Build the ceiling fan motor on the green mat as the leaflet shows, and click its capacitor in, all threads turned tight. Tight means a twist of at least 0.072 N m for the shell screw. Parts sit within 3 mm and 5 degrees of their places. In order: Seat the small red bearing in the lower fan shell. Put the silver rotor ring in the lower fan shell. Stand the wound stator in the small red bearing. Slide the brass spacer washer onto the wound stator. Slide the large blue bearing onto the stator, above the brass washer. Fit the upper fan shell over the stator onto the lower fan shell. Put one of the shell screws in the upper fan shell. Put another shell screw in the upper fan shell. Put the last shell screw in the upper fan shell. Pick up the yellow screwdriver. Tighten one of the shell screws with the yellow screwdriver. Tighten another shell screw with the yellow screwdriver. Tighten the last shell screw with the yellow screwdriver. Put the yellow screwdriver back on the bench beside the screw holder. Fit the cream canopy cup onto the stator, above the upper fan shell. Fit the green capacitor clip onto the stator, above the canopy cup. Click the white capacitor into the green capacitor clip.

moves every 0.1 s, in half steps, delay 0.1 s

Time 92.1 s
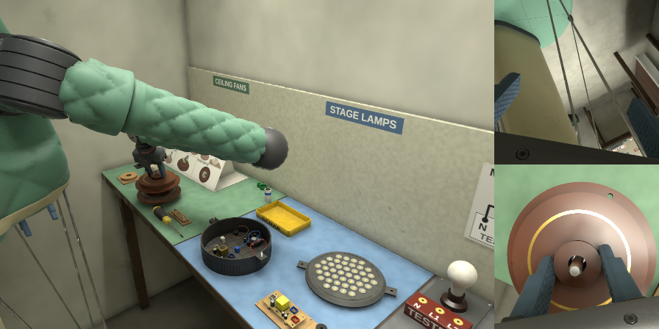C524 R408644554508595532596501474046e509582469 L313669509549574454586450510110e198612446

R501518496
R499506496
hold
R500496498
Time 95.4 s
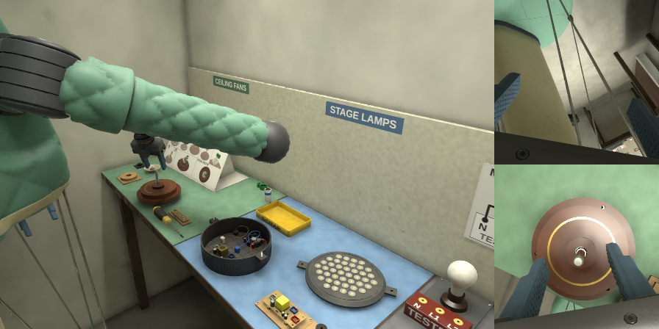C524 R408631554508594532596500474060e510577471 L313669509549574454586450510110e198612446

R502476498
hold
hold
hold
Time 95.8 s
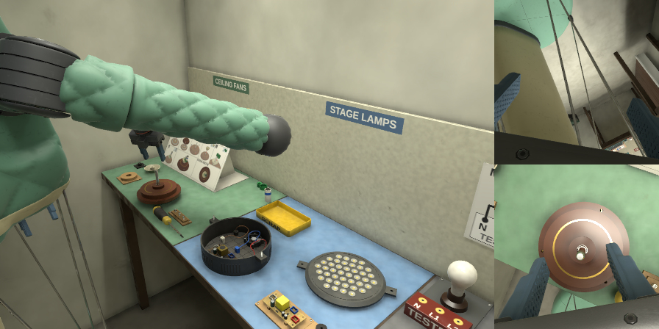C524 R408624554508594532596500474060e511574472 L313669510549574454586450510110e198612446

hold
R508506487496506503497
R518514473495514505500
R533528450489526508500
R544538434485536510497
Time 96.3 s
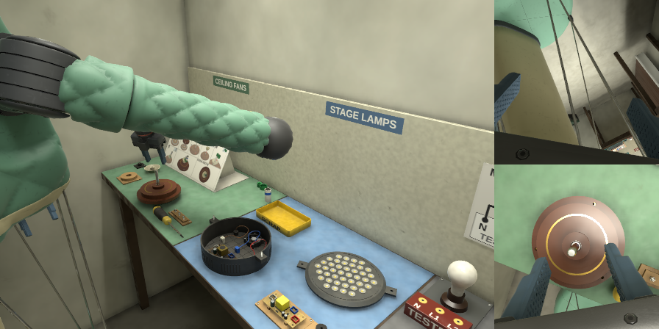C524 R410627551508596528594502467057e512575469 L313669510549574454586450510110e198612446

R554546422482544511500
R557550416480546513497
R555552414480548513500
R554552418480546513497
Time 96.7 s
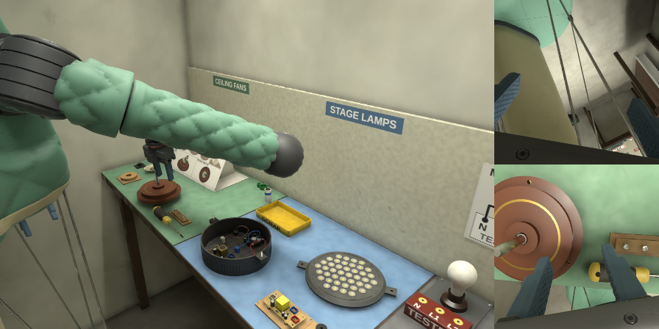C524 R421637534506599513579503439051e517581454 L313669509549574454586450510110e198612446

R544556432483538511500
R533558450487528508497
R518548473493516505500
R508536489496506503497
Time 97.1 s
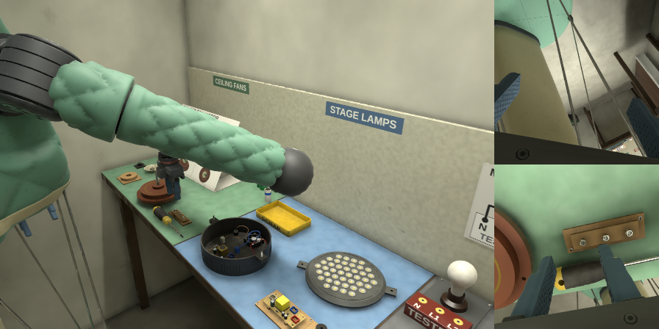C524 R430649522500600501561500421045e520584437 L313669509549574454586450510110e198612446

R499518496
R500504498500500498497
hold
R500496498500500500497
